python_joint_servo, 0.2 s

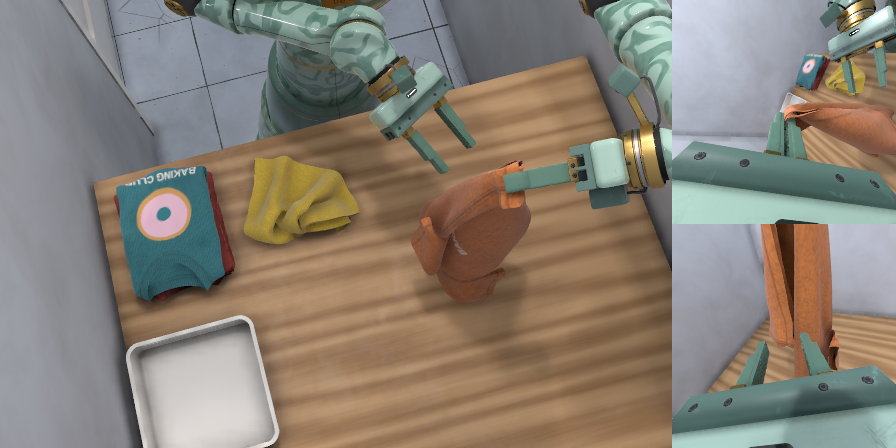R joints -1 -2 -49 107 -17 -49 39, 393 97 324, 82 46 -35, 49 -87 1, 45. L joints 55 15 -15 71 141 -136 -87, 505 108 514, -20 -84 -50, -16 53 -83, 3. Torso joints 567. Base. Camera 697 -149 1302, -24 6 -97, 26 96 -1
right.servo_j([-0.024, -0.036, -0.848, 1.876, -0.288, -0.856, 0.677])
right.gripper.move(0.045)
left.servo_j([0.959, 0.270, -0.270, 1.234, 2.463, -2.380, -1.512])
left.gripper.move(0.003)
torso.move(0.567)
base.move(0.000, 0.000, 0.000)

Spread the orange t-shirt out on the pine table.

left.servo_j([0.965, 0.293, -0.302, 1.241, 2.448, -2.325, -1.398])
left.gripper.move(0.000)
